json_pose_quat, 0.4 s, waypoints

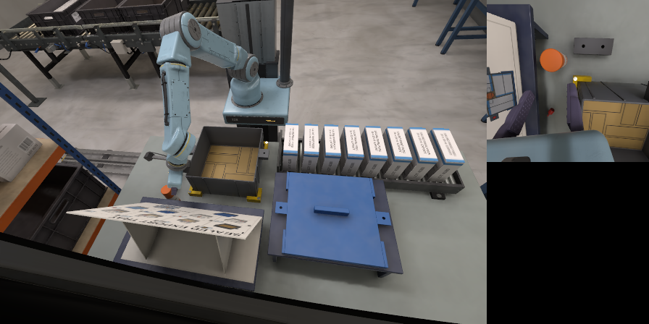R 623 -163 155, 8 -38 -92, -97 -24 1, 55. Base. Camera 998 226 813, -56 -19 -80, -16 98 -12
{"arm": {"position": [0.623, -0.163, 0.155], "rotation": [0.128, 0.772, -0.604, 0.152], "gripper": 0.055}, "base": [0.000, 0.000, 0.000]}

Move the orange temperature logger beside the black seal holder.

{"arm": {"position": [0.620, -0.188, 0.152], "rotation": [0.139, 0.858, -0.406, 0.282]}}
